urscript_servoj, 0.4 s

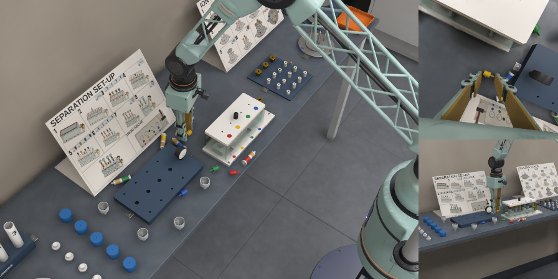R joints -10 49 101 0 30 -6, 814 141 26, 0 0 -100, -28 96 0, 41. Torso joints 160. Camera 30 1064 1492, 37 -50 -78, -80 -60 1
servoj([-0.1761, 0.8595, 1.7577, 0.0053, 0.5217, -0.1091])
rq_move(196)
set_torso([0.160])

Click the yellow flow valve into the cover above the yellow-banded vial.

servoj([-0.1761, 0.8329, 1.7559, 0.0051, 0.5502, -0.1393])
